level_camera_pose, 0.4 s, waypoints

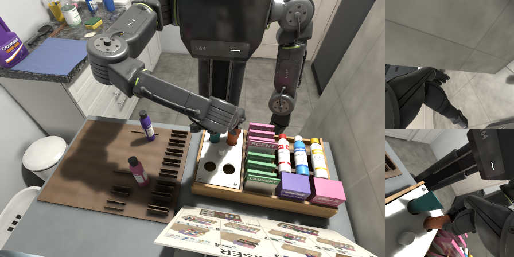R 108 526 411, 35 94 -6, 17 0 99, 4, tips 12 31 105, 20 48 105, 6 47 106, -8 35 50, -18 34 45. L 395 1037 641, -6 87 49, -100 -3 -7, 81, tips 13 10 103, 18 -89 104, 3 -90 105, -11 -90 102, -24 -88 86. Base. Camera 1428, -3 78 63, 100 4 0
R527632353535594494517500599004t500500500i500500500m500500500r500500500l500500500 L599759410494587549400497493081t500500500i500500500m500500500r500500500l500500500 B500500500

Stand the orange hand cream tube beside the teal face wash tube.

R527632353535594494517500599011t500496500i500504500m500504500
